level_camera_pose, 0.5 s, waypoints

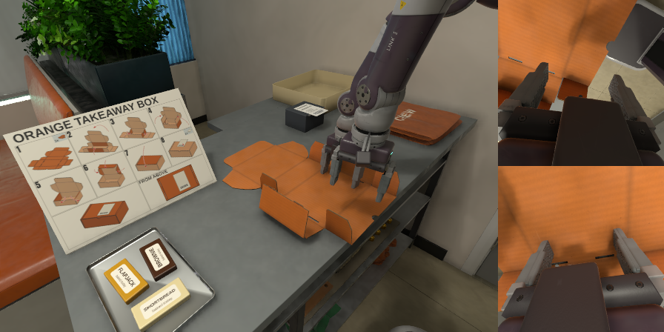R 237 483 640, -6 100 -5, -67 0 74, 93. L 222 396 483, -2 100 4, 80 4 -60, 94. Base. Camera 498, -4 56 83, 100 7 0
R559621410494600495433500574093 L555599371498600504580504440094 B500500500

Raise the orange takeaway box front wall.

R559623410494600494433500574094 L559609372497600504567505426094
